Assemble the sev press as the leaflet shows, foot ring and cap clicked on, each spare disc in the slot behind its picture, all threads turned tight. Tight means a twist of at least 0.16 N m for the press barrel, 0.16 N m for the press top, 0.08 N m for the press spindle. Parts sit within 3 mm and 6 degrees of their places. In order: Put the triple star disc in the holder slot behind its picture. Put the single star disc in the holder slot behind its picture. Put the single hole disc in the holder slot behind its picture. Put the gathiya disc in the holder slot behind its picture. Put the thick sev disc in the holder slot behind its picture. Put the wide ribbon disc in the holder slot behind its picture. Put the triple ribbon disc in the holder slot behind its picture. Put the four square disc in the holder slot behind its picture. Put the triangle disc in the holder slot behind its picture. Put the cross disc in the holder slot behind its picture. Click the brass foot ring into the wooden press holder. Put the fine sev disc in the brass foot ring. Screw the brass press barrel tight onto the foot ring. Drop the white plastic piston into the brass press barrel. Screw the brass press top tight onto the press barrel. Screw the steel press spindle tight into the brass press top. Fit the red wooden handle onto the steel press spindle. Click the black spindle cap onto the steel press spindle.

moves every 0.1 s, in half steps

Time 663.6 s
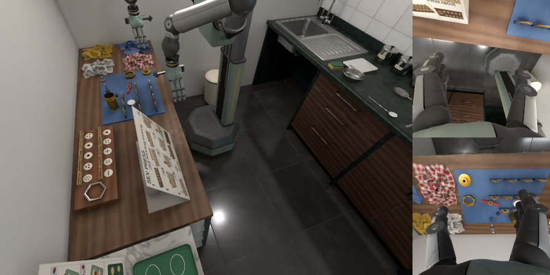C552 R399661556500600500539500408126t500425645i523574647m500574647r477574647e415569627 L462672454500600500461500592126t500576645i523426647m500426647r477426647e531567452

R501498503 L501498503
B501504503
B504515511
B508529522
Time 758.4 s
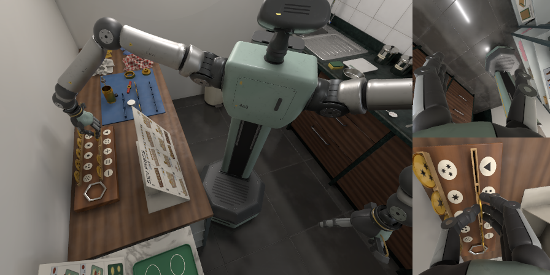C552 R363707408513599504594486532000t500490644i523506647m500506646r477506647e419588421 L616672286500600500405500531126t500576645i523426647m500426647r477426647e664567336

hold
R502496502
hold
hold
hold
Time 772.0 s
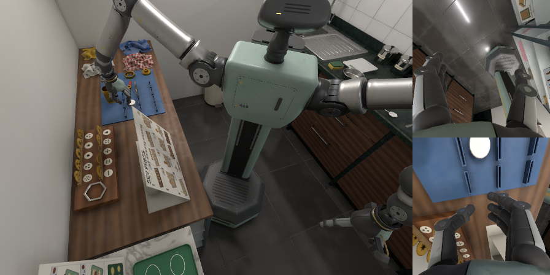C552 R389702465512599503596488526023t500479645i523520647m500520646r477520647e432571447 L616672286500600500405500531126t500576645i523426647m500426647r477426647e664567336

R558498581500508500500
R559498585500506500500
R558498583500506498500
R558500581500506498500
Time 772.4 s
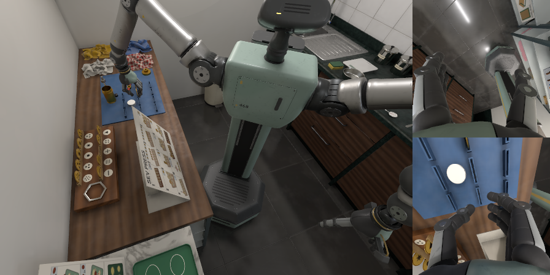C552 R401702483512599502597487521023t500479645i523520647m500520646r477520647e436570453 L617672286500600500405500531126t500576645i523426647m500426647r477426647e664567336

R558500581502506500500
R551500574500506500500
R546502564500506498500
R538512551
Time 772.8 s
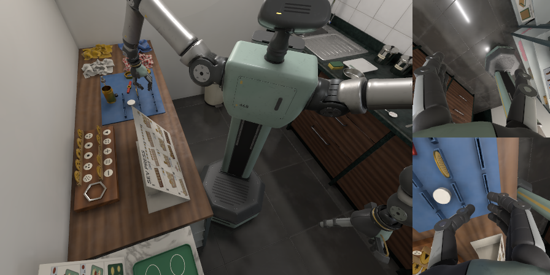C552 R412703499513599502598487517023t500479645i523520647m500520646r477520647e439570459 L617672286500600500405500531126t500576645i523426647m500426647r477426647e664567335

R527520536500504500500
R515516518
hold
hold
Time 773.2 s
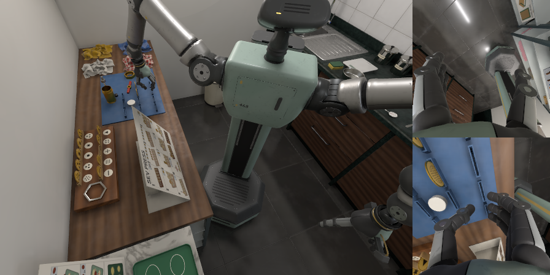C552 R414706502513599501598487515023t500479645i523520647m500520646r477520647e439573462 L616672286500600500405500531126t500576645i523426647m500426647r477426647e664567335

hold
R502498502 B497498501
B490494505
B479487511
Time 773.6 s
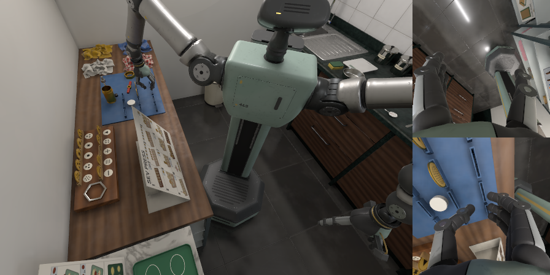C552 R413705503513599502598487516023t500479645i523520647m500520646r477520647e438573463 L617673289500600500405500530126t500576645i523426647m500426647r477426647e664567338

B468480516
B458474520
B452470523
B449467526
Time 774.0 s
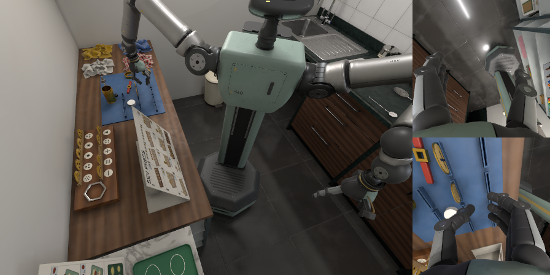C552 R402705516513599502597487522023t500479645i523520647m500520646r477520647e431573476 L620672316500600500403500524126t500576645i523426647m500426647r477426647e664567364

B448466527
B450467526
B454470523
B460475520
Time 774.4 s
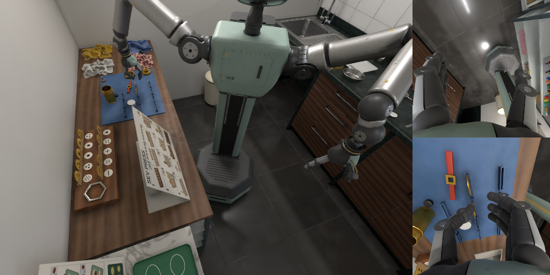C552 R388706528513599503595487530023t500479645i523520647m500520646r477520647e419573490 L620672345500600499401500517126t500576645i523426647m500426647r477426647e660567397

B469481516
B478486511
B489493505
hold
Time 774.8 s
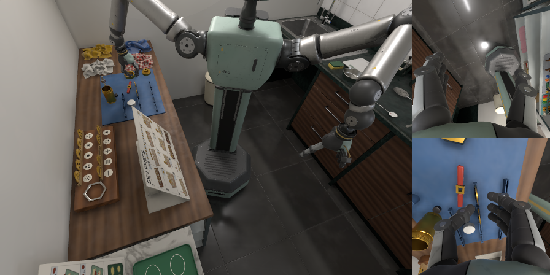C552 R383706533513599503594487532023t500479645i523520647m500520646r477520647e414573497 L620672357500600499401500514126t500576645i523426647m500426647r477426647e658567412

hold
hold
hold
hold
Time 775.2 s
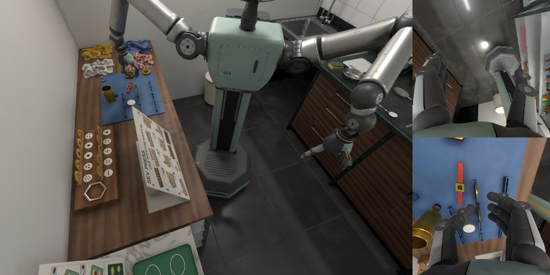C552 R384705531513599504594487532023t500479645i523520647m500520646r477520647e414573497 L621672355500600500401500514126t500576645i523426647m500426647r477426647e658567412

hold
hold
hold
R500510498
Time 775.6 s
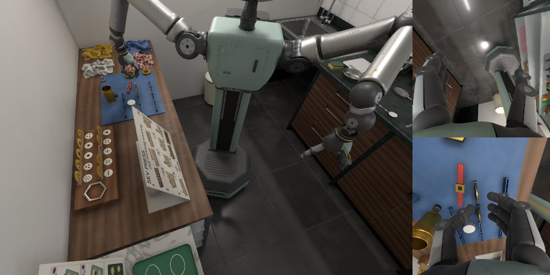C552 R383706532513599504594487532023t500479645i523520647m500520646r477520647e414573497 L620672355500600500401500514126t500576645i523426647m500426647r477426647e658567412

R498524496
R498526498
R500520502500498502500
R502510502
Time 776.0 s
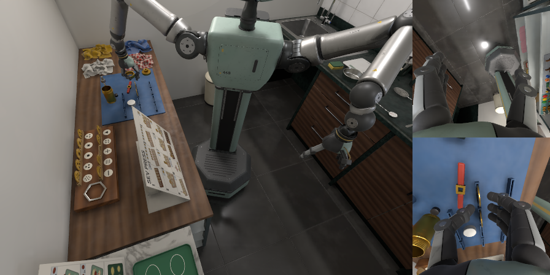C552 R383711531512599504594487533023t500479645i523520647m500520646r477520647e412576497 L620672355500600500401500514126t500576645i523426647m500426647r477426647e658567412

hold
hold
hold
R502500502
hold
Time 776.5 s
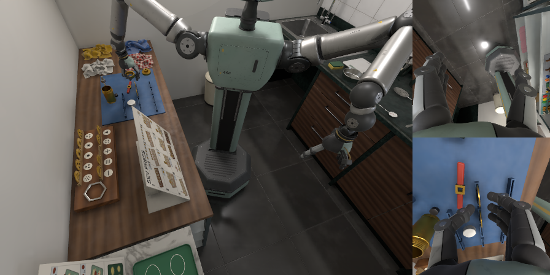C552 R383711531512599504594487533023t500479645i523520647m500520646r477520647e412577497 L620672355500600500401500514126t500576645i523426647m500426647r477426647e658567412

hold
hold
R500514502t500503500i500496500m500497500r500496500
R500532504t500505500i500495500m500496500r500494500
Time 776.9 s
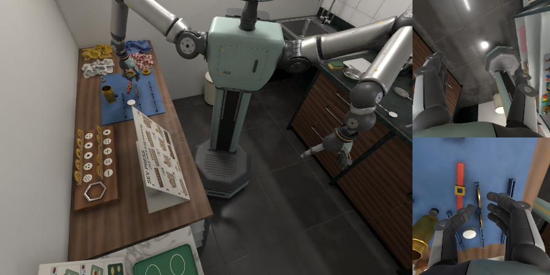C552 R383712531512599504594487533022t500479645i523519647m500519646r477519647e412578498 L620672355500600500401500514126t500576645i523426647m500426647r477426647e658567412

R500538504i500495500m500496500r500494500
R500536502t500505500i500495500m500496500r500494500
R500528502t500505500i500495500m500496500r500494499
R502522500t500505500i500495500m500496500r500494499
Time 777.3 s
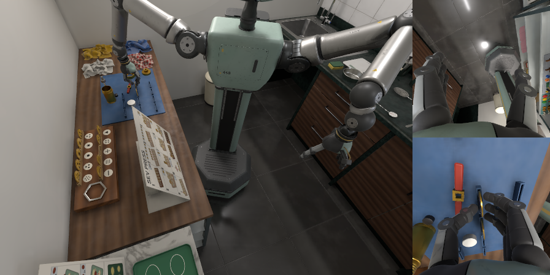C552 R383721531512599504594487533011t500485645i523512647m500514646r477511647e409584499 L620672355500600500401500514126t500576645i523426647m500426647r477426647e658567412

R502510502t500505500i500495500m500496500r500494500
Rt500505500i500495500m500496500r500495500
Rt500505500i500495500m500495500r500496500
Rt500505500i500495500m500495500r500499500
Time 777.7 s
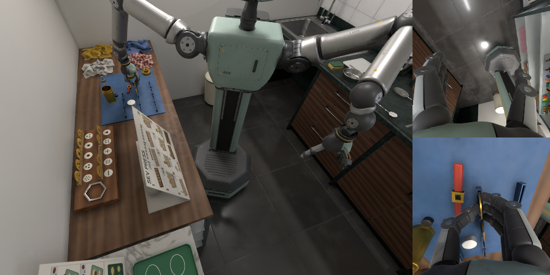C552 R383722531512599504594487533001t500490645i523507647m500509647r477507647e408586499 L620672355500600500401500514126t500576645i523426647m500426647r477426647e658567412

Rt500500499i500499500m500495500
R502496502t500503499i500498499m500500499r500497499
R502478502t500507497i500496498m500499499r500495498
R502452500t500512495i500494497m500497498r500493497
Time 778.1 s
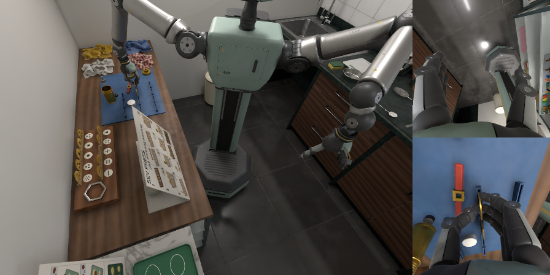C552 R383719531512599504594487533000t500490645i523507647m500507646r477506647e409584499 L620672355500600500401500514126t500576645i523426647m500426647r477426647e658567412

R502428498i500494497
R500412490t500511495i500493497m500496498r500493497
R495410468
R490424442
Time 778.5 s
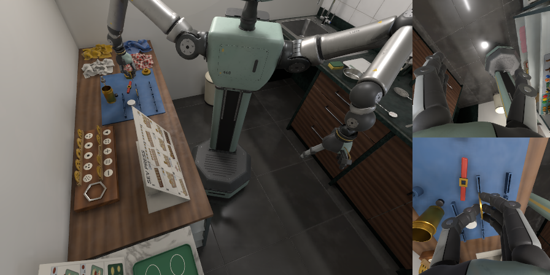C552 R382701526511599504594488533000t500491645i523506647m500507646r477506647e415570494 L620672355500600500401500514126t500576645i523426647m500426647r477426647e658567412

R485452415
R484478397500500498500
R482492389
R482496389
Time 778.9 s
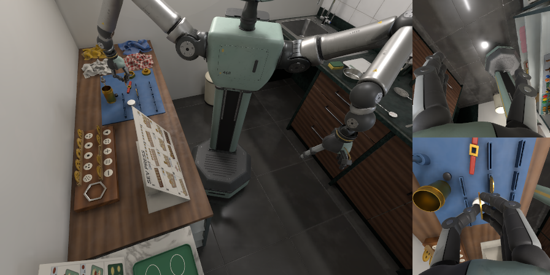C552 R377696503512599504594487533000t500491645i523506647m500507646r477506647e418563485 L620672355500600500401500514126t500576645i523426647m500426647r477426647e658567412

R484498387500502500500
R486500389
R488498388
R490498388
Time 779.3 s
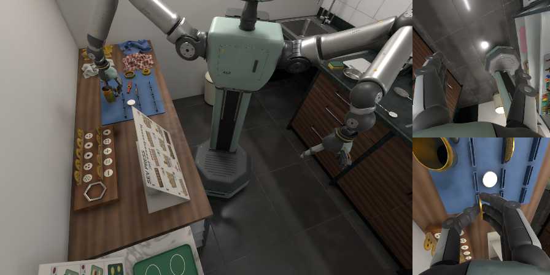C552 R374696481512599505594487532000t500491645i523506647m500507646r477506647e416563478 L620672355500600500401500514126t500576645i523426647m500426647r477426647e658567412

R492498388
R492498388
R494498390
R494498386
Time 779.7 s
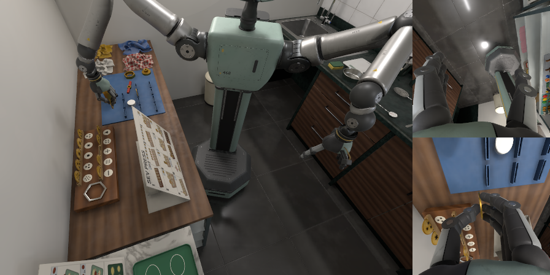C552 R372696452512599504594487532000t500491645i523506647m500507646r477506647e414565471 L620672355500600500401500514126t500576645i523426647m500426647r477426647e658567412

R496498386
R496498388
R498498386
R498496386
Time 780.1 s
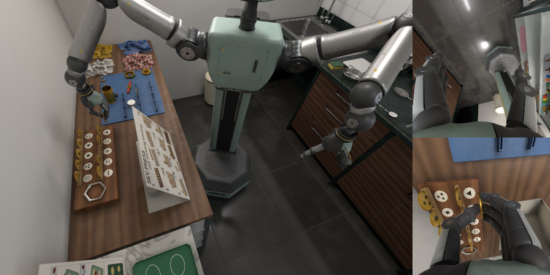C552 R371696427512599505594487532000t500491645i523506647m500507646r477506647e410570461 L620672355500600500401500514126t500576645i523426647m500426647r477426647e658567412

R496498390
R496498390
R498502394
R497510402
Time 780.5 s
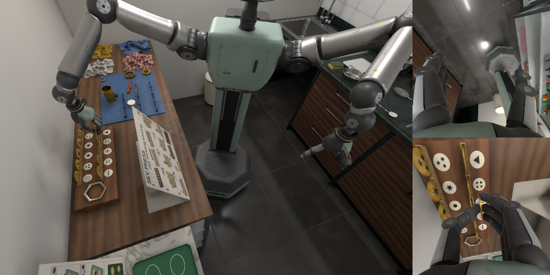C552 R369697402512599505594487532000t500491645i523506647m500507646r477506647e409577446 L620672355500600500401500514126t500576645i523426647m500426647r477426647e658567412

R499526424
R500538448498502500500
R501540474m500497499r500492496
R500536494
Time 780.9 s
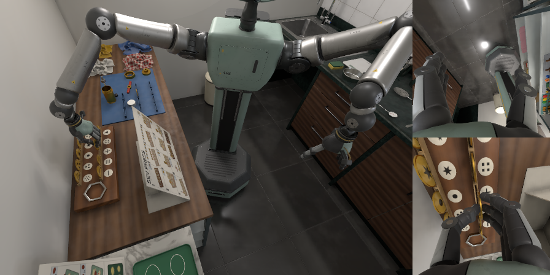C552 R369704392513599505594486531000t500491645i523506647m500507646r477506647e408586436 L620672355500600500401500514126t500576645i523426647m500426647r477426647e659567412

R500520502
R502504502
hold
hold
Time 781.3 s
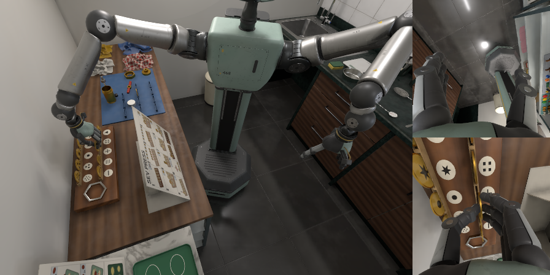C552 R369707392512599504594487531000t500491645i523507647m500507646r477506646e408588435 L620672355500600500401500514126t500576645i523426647m500426647r477426647e659567412

hold
hold
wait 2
R500506502500498502500
R498512502498498506500
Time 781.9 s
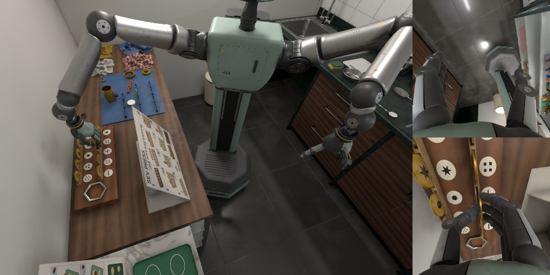C552 R369708392512599504594487532000t500491645i523507647m500507646r477506646e408588435 L620672355500600500401500514126t500576645i523426647m500426647r477426647e659567412

R498516502
R502516504
R502516502
R502516500
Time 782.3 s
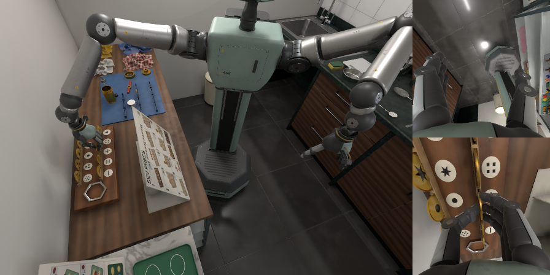C552 R368712392510599503594490532000t500491645i523507647m500507646r477506646e407590435 L620672355500600500401500514126t500576645i523426647m500426647r477426647e659567412

R502516502
R502514502
hold
hold
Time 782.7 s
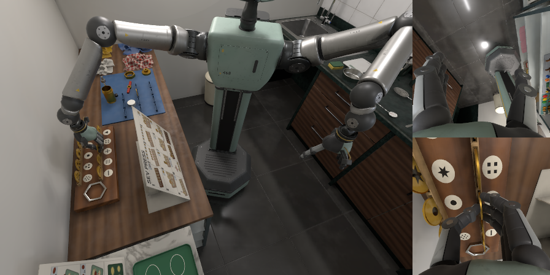C552 R368715392510599503594490532000t500491645i523507647m500507646r477506646e406593434 L620672355500600500401500514126t500576645i523426647m500426647r477426647e659567412

hold
R500500502500498500500t500508497i500495498m500498500r500495498
R500500502500496500500t500503499i500498499m500499500r500498499
R502500502500496500500t500499500i500501500m500501500r500501500
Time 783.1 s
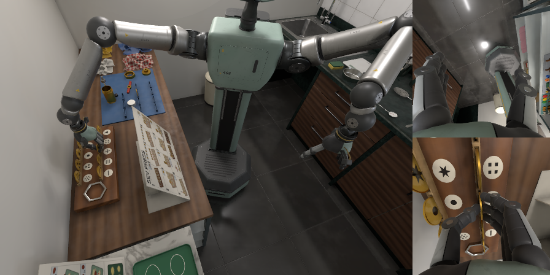C552 R368715392510599503593490534000t500491645i523507647m500507646r477507647e407593434 L620672355500600500401500514126t500576645i523426647m500426647r477426647e659567412

R502500502500496500500
R502500502500496500500t500499500r500501500
R502494502500496500500t500499500i500501500m500501500r500501500
R502474504t500497500i500503500m500503500r500503500
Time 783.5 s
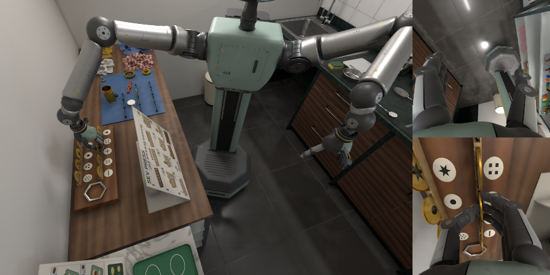C552 R368714392510599504592489536002t500489645i523509647m500509646r477508647e407592433 L620672355500600500401500514126t500576645i523426647m500426647r477426647e659567412

R502454510t500493500i500508500m500507500r500507500
R501448536t500490499i500510499m500510500r500510500e507456526
R500452564t500489500i500511500m500512501r500512500
R499466586t500488500i500511500m500513501r500512500
